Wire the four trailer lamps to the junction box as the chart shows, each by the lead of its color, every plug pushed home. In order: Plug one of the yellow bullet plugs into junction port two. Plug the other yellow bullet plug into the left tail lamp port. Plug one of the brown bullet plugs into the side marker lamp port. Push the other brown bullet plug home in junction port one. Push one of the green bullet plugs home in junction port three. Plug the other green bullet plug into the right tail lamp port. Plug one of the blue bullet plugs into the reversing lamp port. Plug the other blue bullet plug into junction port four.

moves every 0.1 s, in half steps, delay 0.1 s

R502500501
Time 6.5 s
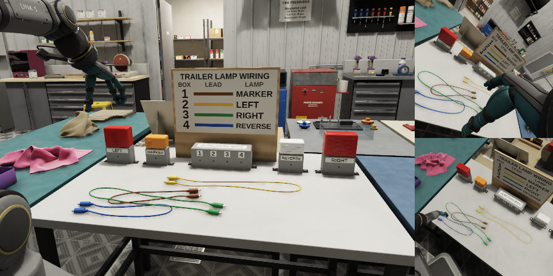C517 R435533433500600500550500586081t513490603i518589604m503590605e419493331

Rm500499500
Ri498500500m500484499
Ri496500500m500463488
Ri496500500m501452468
Ri497500500m502462463
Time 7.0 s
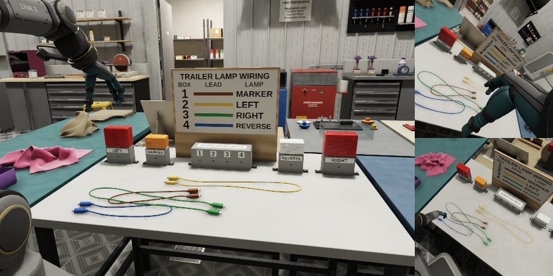C517 R435533433500600500550500586075t513490603i515589604m503564600e419493331

Rm502482471
hold
Rm500498494
Rm500500496
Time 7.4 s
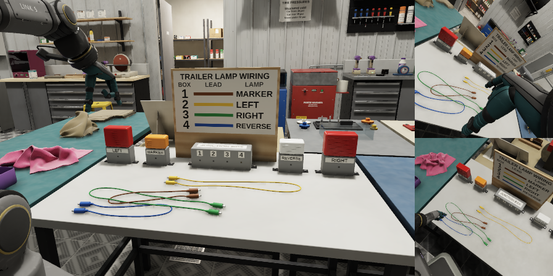C517 R435533433500600500550500586061t513490603i513589604m505537566e419493331

B504500503
B514499511
B528499523
B542499535
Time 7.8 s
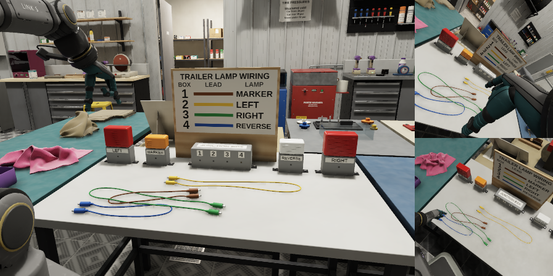C517 R434532436500600500549500587061t513489603i513589604m505537563e420493333

B553500544
B561500550
B565500554
B566499554
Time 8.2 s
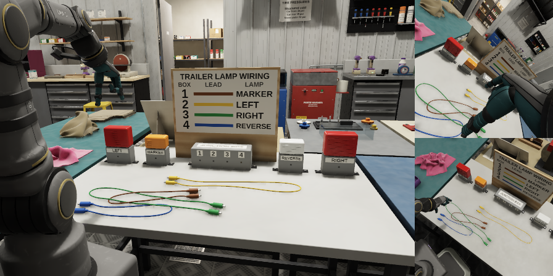C517 R432533457500600500538500593061t513489603i513589604m505537563e429493351

B563499552
B557499546
B546500538
B534499528
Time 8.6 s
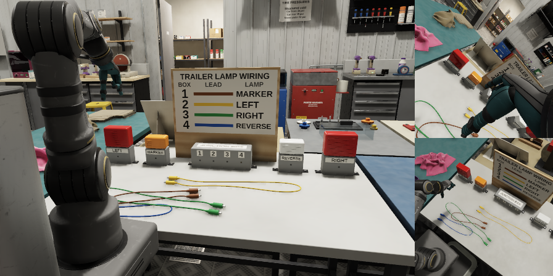C517 R426533480500600500524500597061t513489603i513589604m505537563e437493375

B519499516
hold
hold
hold
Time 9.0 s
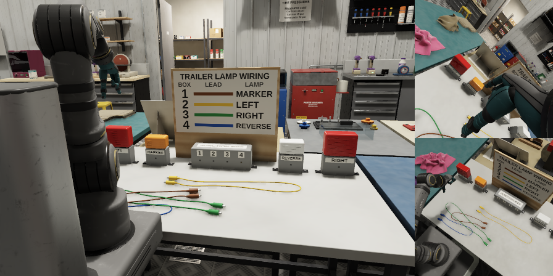C517 R423533487500600500520500598061t513489603i513589604m505537563e440493384

hold
hold
R527504508t500505501i499495501
R556512516497500501500t500511501i499490501
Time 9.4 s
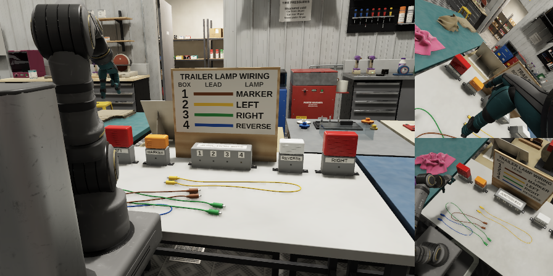C517 R423533486500600500520500598061t513489603i513589604m505537563e440493384

R593534528487494505500t500512501i500488501
R612560534471488511500t500513500i500487500
R614586538462482520500t500512500i500488500
R611606536458478530500t500512500i500488500
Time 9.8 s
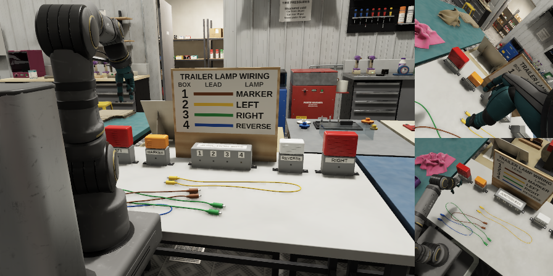C517 R436538490497600491517509598040t513504604i513574605m505537563e440493388

R604618533462478540500t500513500i500488500
R598622531469480550500t500505500i500495500
R597624528484484556500t501517497i502483497m500500498
R598624526499492561500t500499500i500497500m500500499
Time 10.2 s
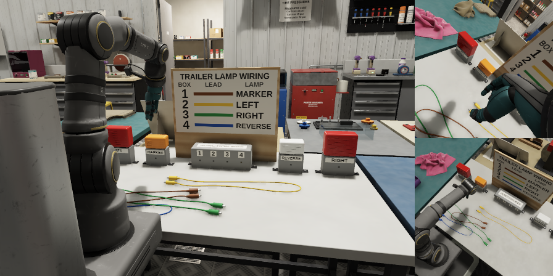C517 R452556494478593469501532595022t513515605i513562605m505537563e440494407

R598626522515504559500t500502500m499500500
R596626521526514555500t501509498i501491498m500500499
R595626518534524546500t500500501i500502500m500500501
R593628517539532535500
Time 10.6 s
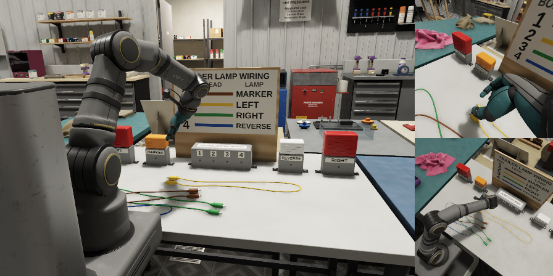C517 R468578498447582478494522597008t514524603i514552604m505537561e452504427

R582626517540536524500t499495501
R567622517534536513500i499504501
R537604514524528506500
R512580512514520502500
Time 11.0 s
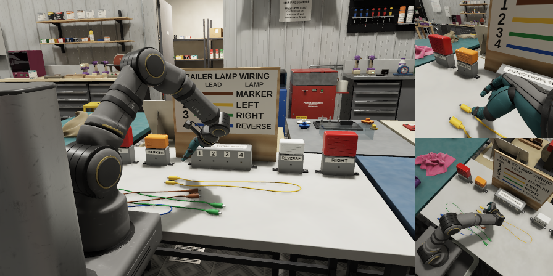C517 R478596501436577502508505600016t513520604i513560605m505537562e462511432

R495550506
R491528505
hold
R497504501
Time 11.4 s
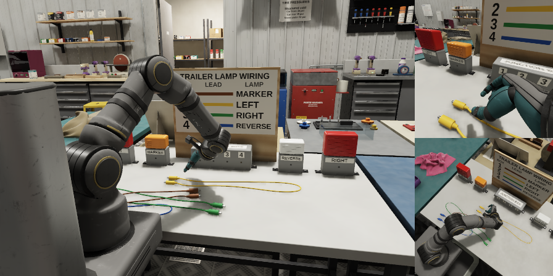C517 R479604503436577509515500599017t513519604i513560605m505537562e465515434

hold
hold
R484510502
R468520503
R454530506
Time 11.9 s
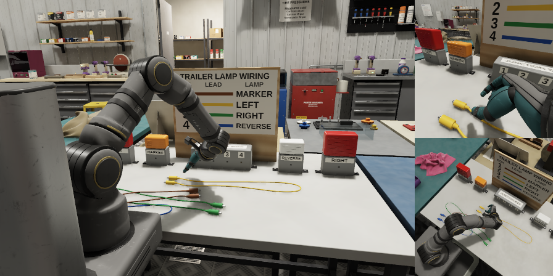C517 R478605503436577509515500599017t513519604i513560605m505537562e466516434

R449534506502500501500t500501500i500498500
R454536506
R461534504t500503500i500497500
R472530503t500505500i500494500
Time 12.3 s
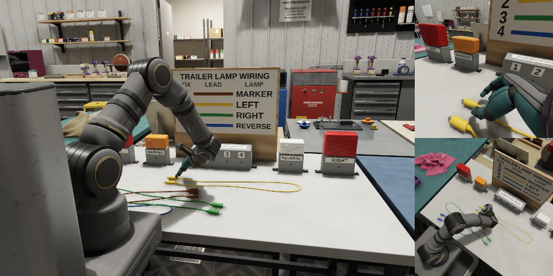C517 R470610504436576510515500599015t513520604i513559606m505537562e464516436

R482524501
Rt500504500i500494500
Rt500504500i501494500
Ri500494500
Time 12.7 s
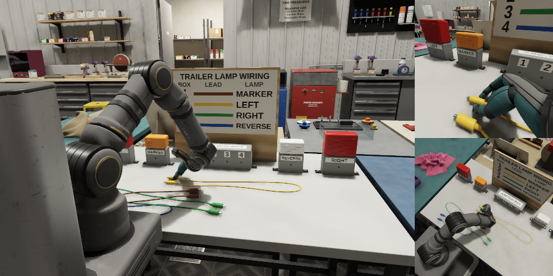C517 R467614504436576510515499599008t513525604i513553606m505537562e465518437

Rt499504500i500493500
Rt499501500i500496499
R500504500t500506498i501493497m500500499
R500504500t501510496i502489495m500500497
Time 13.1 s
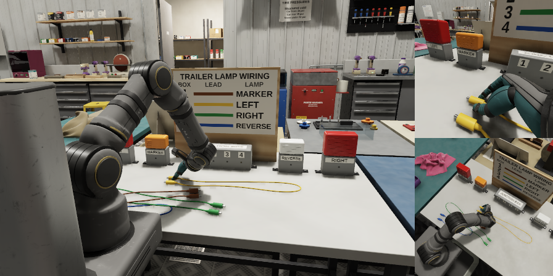C517 R467614504436576510515499599005t513526605i513550606m505537562e465518437

Rt500511496
Ri502489496m500500497
R502496501m500500497
R511474500
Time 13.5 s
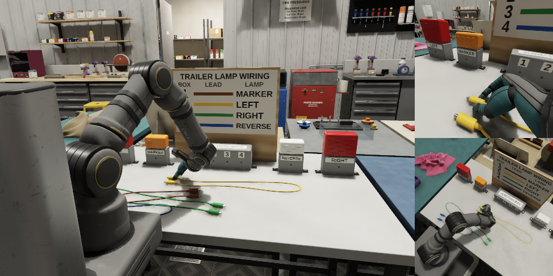C517 R467614504436576510515499599004t514526604i513548605m505537559e465518437

R522450501496504500500
R534434502479518504500t500508498i501493498m500500497
R544436504462534507500t500505499i500496499
R548448506449550510500
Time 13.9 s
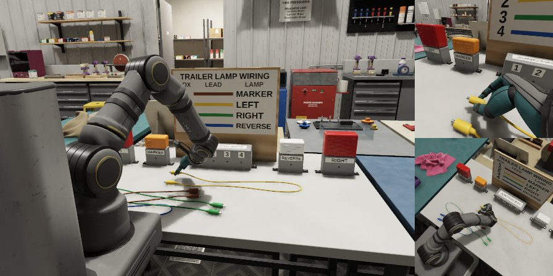C517 R470607504436576509519505598005t513526604i513549605m505537556e463515435

R550462507446560509500e451476498
R550472507447566505500
R550478507452572500500t501507499i501493498
R548484506459576495500t501508498
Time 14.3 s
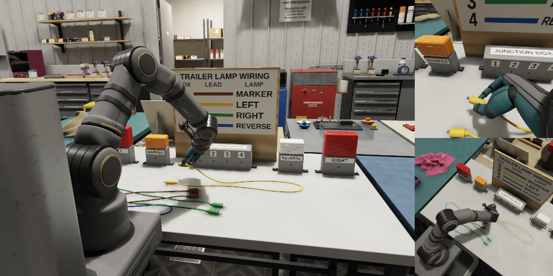C517 R478601505435575507547533582005t513526604i513550606m505537555e456511434

R549488504467580490500t501509498i502491497m500500499
R547490503475582487500t501510497i502490497m500501498
R547494503486584483500i502489496
R544498504496584481500t501511497
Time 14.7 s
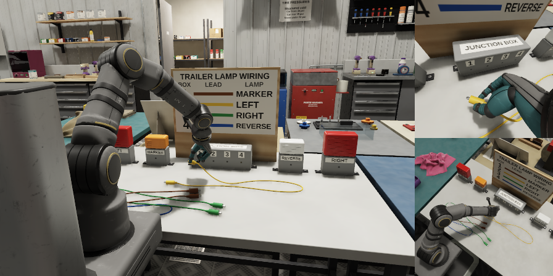C517 R486599506444580519577542548004t513527604i514549606m505538554e448509435

R543502506505582478500i501489496
R543508511517580477500
R544514515527576475500
R539526522535570476500
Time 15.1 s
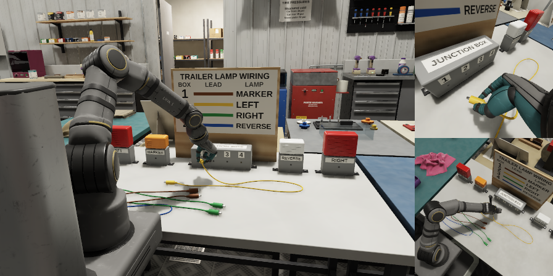C517 R493600508467584542594532510005t513527604i513549605m505538553e438510437

R532532525537562477500
R525536528531544483500
R516534527523528488500
R511526520
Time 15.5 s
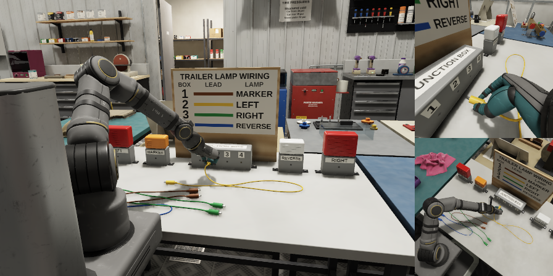C517 R499604513493577563596522484005t513527604i513549605m505538553e430517443

R506516511t501508498i501493498
R503508503503504499500t501505499i501495499
Rm500499501
Rm500499502
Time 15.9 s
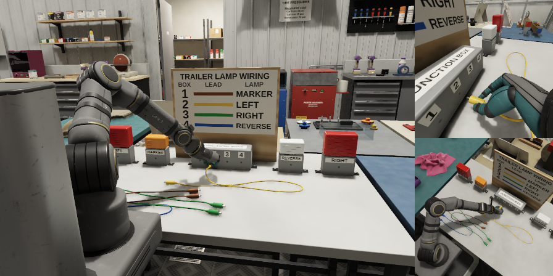C517 R500607515497575567596521481005t513526605i513550606m505538553e430520445

hold
hold
R504500511
R507500518499502502500
R508500526
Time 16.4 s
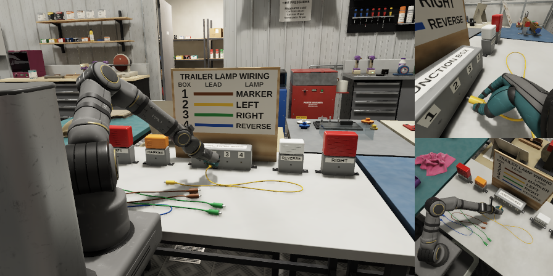C517 R501607515498574567596521480005t513526605i513550606m505537555e429521446

R508500526
R505500522
R505500518
R503500512
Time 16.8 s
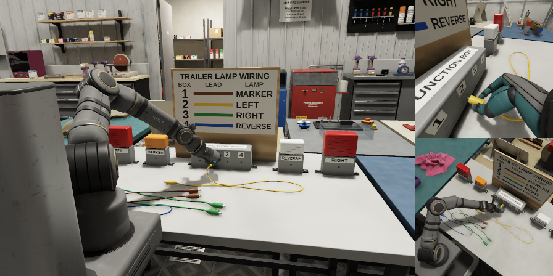C517 R502607519498575566596521480005t513526605i513550606m505537555e427526448

hold
hold
Rt501507498i501493498m500500501
Rt501508498i501492497
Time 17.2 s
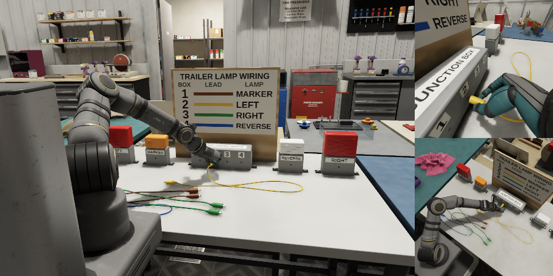C517 R502607520498575566596521479004t513527605i513550606m505537555e426527449

Rt501509497i501491497m500500499
Rt502510497i502490496
Ri502489496m500500498
R501498503t502517494i503482493
R501498507t504525489i505475488m500501499
R500498511t503526488i505475487
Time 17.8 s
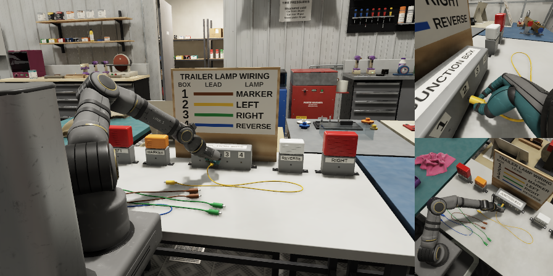C517 R502607520498575566596521479004t513527604i513549605m505537554e426527449

R500500515i506474487
R500498515499500493500i505474487m500500499
R498498514498500486500t504525489
R496498514495500476500
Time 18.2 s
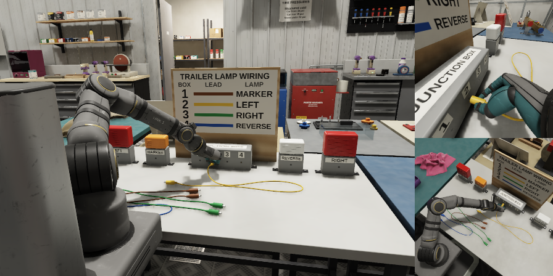C517 R502607521498575566596521479003t512529604i513549606m505538553e426529450

R497500512495500472500
R496502514495500467500
R494504513495500467500
R492504514495498467500
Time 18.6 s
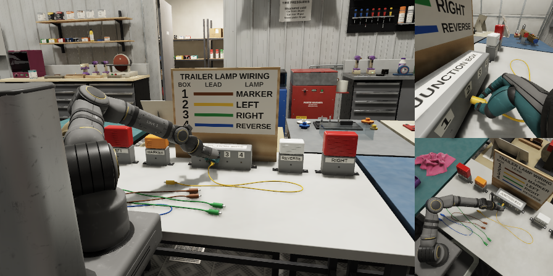C517 R502607521509577564597507478003t511529604i513549606m506538553e417537451

R491500516495498467500
R491498516497498468500t506524489
R493496515497498468500
R495498515496498470500
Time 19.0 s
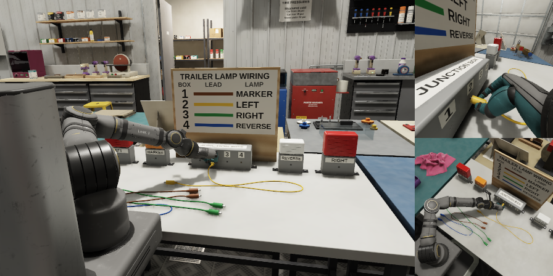C517 R502607522522576561597489478002t511529604i513550606m506538553e408550450

R497502516495498472500
R498504514494500473500
R499504513495498476500
R499502513499498487500
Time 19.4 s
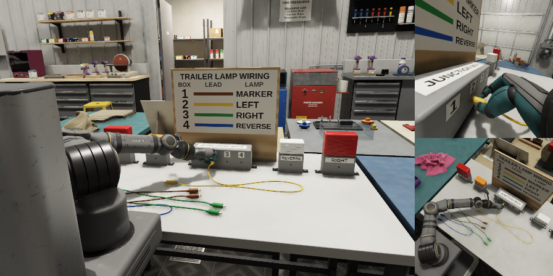C517 R502607523533574559594474479002t512529604i513550606m506538553e404564448

R499500513502498505500
R501498513504498515500
R501498513504498515500
Rt507524489
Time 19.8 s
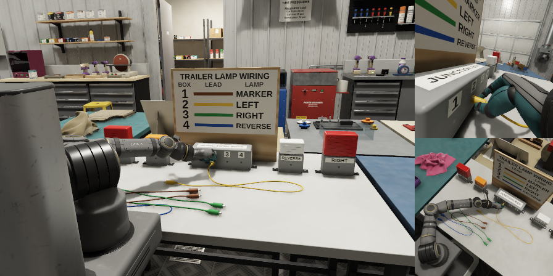C517 R502607523535573558594472479002t512529604i513550606m506538553e404566448

hold
hold
hold
R499500506t504513496i503485495
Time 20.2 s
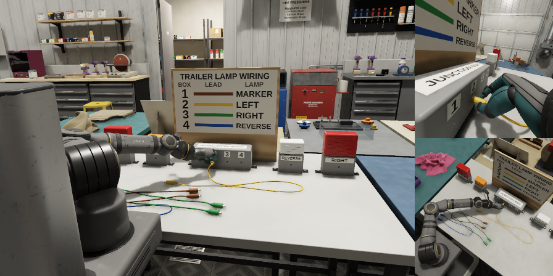C517 R502607523532574559595476479002t512529604i513550606m506538553e404563448

R501500503t499500500i500499500
R502500501t500499500i500501500
Rt500498500i499501500
Ri500501499
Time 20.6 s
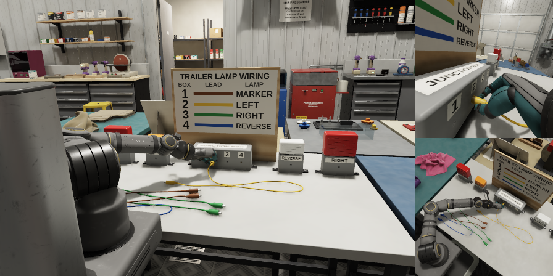C517 R502607523532574560595476479005t511527604i513552606m506538553e404562448

Rt501497500i500502499
Rt501492500i500509499m500499504
hold
Ri500506500m500499507
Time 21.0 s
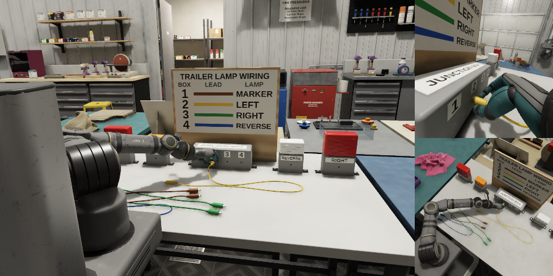C517 R502607523532574560595476480012t512523604i513557605m506537554e404562449

Ri500501500
Rm500500505
R503498499t501500501
hold
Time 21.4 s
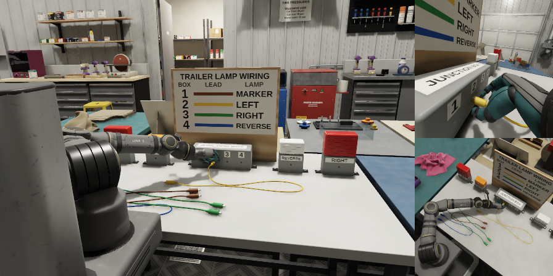C517 R502607523532574560595476480017t512519604i513560605m506536561e404562449

Rm500500501
hold
hold
R496482481
R491466461497504501500
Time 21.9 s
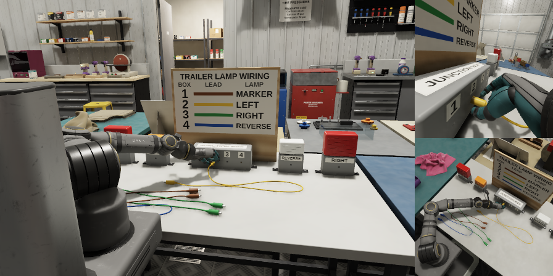C517 R502607523532574560595476480017t513519605i513560605m506536562e404562449

R495454438488520508500e469474482
R503454425476540514500
R506460422467556520500
R506468424463566525500
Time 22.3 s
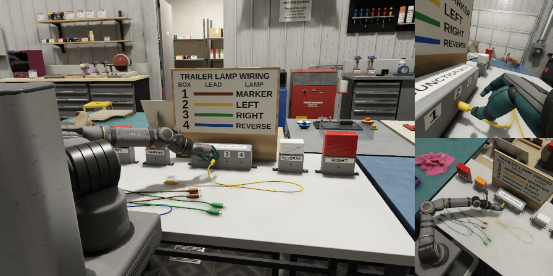C517 R501601513535579551593478470017t513519605i513560605m506536562e401558446

R499476428461570529500
R493480431462570531500
R484484438464570537500
R477488444467570540500
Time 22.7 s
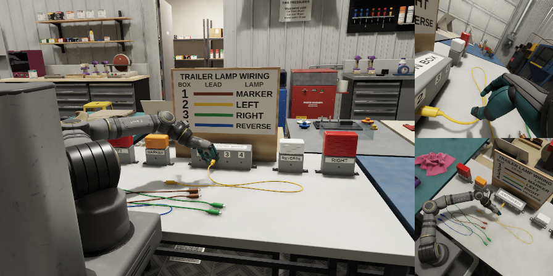C517 R501597501534592520580483443017t513519605i513560605m506536562e405557449

R469492451470570543500
R461494459473570545500
R456496467479568547500
R452496474482568549500
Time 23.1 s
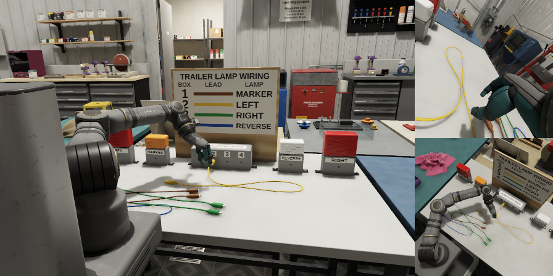C517 R495596493515599496557488419017t513519605i513560605m506536562e418552454

R453498483488562547500
R455498489491556544500e593476508
R458502492493550541500e595454498
R458502497496548538500e601432486
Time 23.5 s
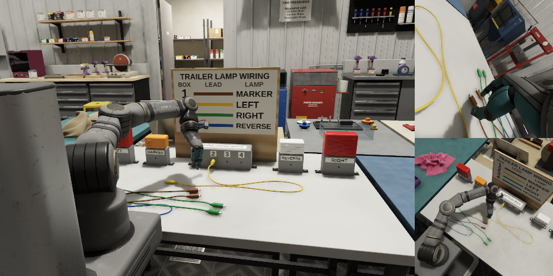C517 R486597490488599489530493405017t513519605i513560605m506536562e432549457

R457502503499544537500e613426474
R455498508504542535500e618434467
R450500515508544536500e600458468
R444506519510546537500e572478475
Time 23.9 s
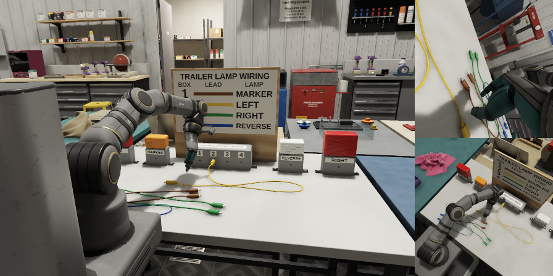C517 R479598490467594494506495400017t513519605i513560605m506536562e449538454

R447518516510540533500
R458528512506528525500
R473526506504516515500
R486518502
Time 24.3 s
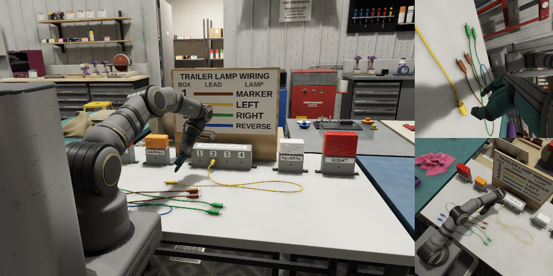C517 R471600493452588506487500401017t513519605i513560605m506536562e458536451

hold
hold
hold
hold
R493514501
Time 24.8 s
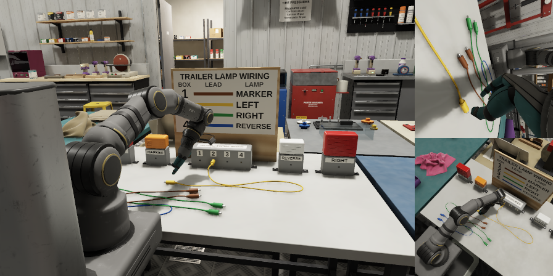C517 R469602493451587508485500401017t513519605i513560605m506536562e458536451

R488530503
R483544503500498500500
R485550504t500501500
R486546502i500499500
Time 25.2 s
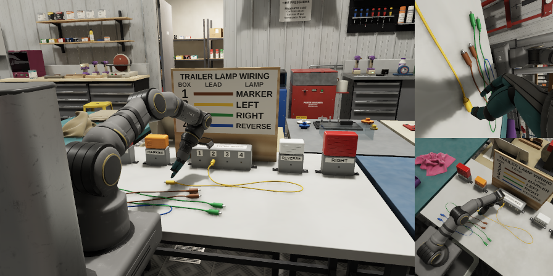C517 R468606494451587507485500401017t513519605i513560605m506536562e458537452

R488542503t500503500i500497500
R490532502t500506500i500495500
R493524501i500495500
R496514500t500505500i500495500
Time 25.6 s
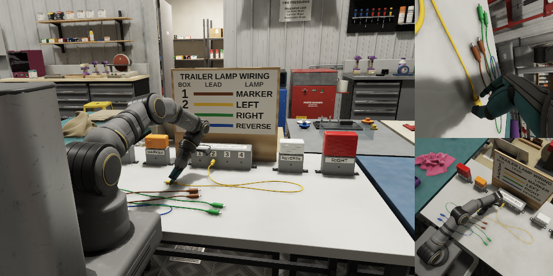C517 R466613494450587507485500401011t513523605i513557605m506536562e457541453

Rt499505500i500495500
Rt500505500i500495500
Rt501506500i501494500
Rt501502500
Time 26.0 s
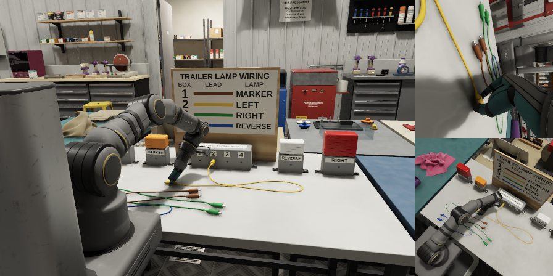C517 R465614494450587507485500401005t512528605i513553606m506536562e457542453

Rt501505498i501494498
Rt501509497i501491497m500500498
Rt501512495i502488495m500500497
R501488503t501511496
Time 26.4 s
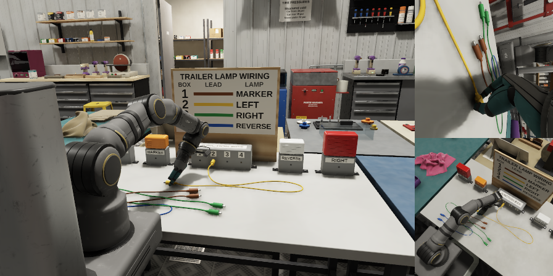C517 R465614494450587507485500401003t512529604i513552606m506536561e457542453

R503464503t501511497i502487496m500500497
R492438508511504505500t501511497m500500497
R472420514529510513500t501508498i501492498
R450426519545520522500t501506498i501495498m500500497
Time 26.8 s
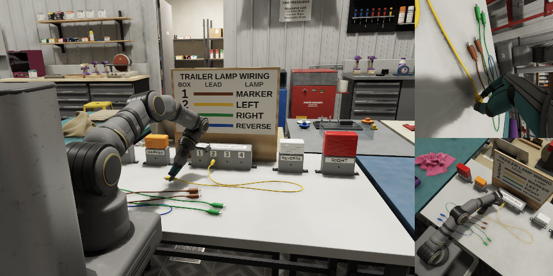C517 R465608495450586510485502401003t512528605i513551606m506537558e457539452

R432444525557528530500t501507498i501493498
R425466526559536531500t501508498i501492498
R422482527559544531500t501509497i502491497m500501498
R424492528554550531500t501510497i502489497
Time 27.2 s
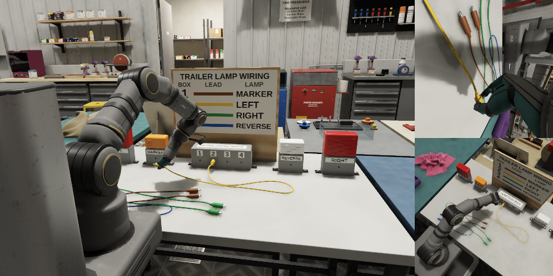C517 R454599500442570541468527409003t512528605i513551606m506537555e455522445

R425498526548556530500t501511496i502488496
R425500526542562529500t501512496m500500499
R425502526535568529500
R424502528527572527500
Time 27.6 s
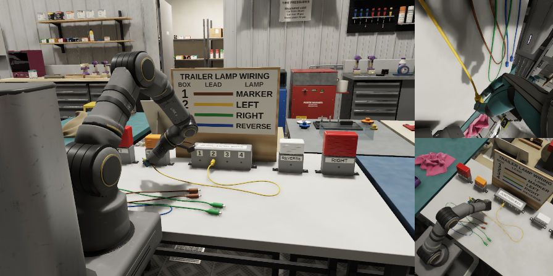C517 R441598506453543577434541437003t512529604i513551606m506537553e454511435

R424502528517574525500
R423502529506576525500
R422500529498576525500
R420500532488576523500
